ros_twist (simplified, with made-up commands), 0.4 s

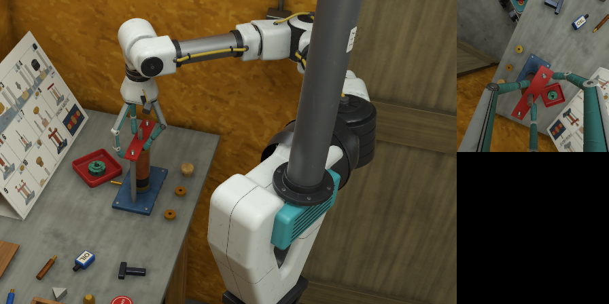R 540 -219 999, 0 0 -100, 88 47 0, 66, tips 0 -13 200, 44 28 199, -44 28 199. Base. Camera -365 636 2078, 45 -60 -66, -76 -65 8

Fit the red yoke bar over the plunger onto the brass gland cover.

twist: {linear: {x: 0.001, y: -0.002, z: -0.025}, angular: {x: 0.00, y: 0.00, z: 0.00}}
gripper: {position: 0.051}
thumb: {thumb_x: 0.000, thumb_y: 0.000, thumb_z: 0.000}
index: {index_x: 0.000, index_y: 0.000, index_z: 0.000}
middle: {middle_x: 0.000, middle_y: 0.000, middle_z: 0.000}
cmd_vel: {linear: {x: 0.000, y: 0.000}, angular: {z: 0.000}}
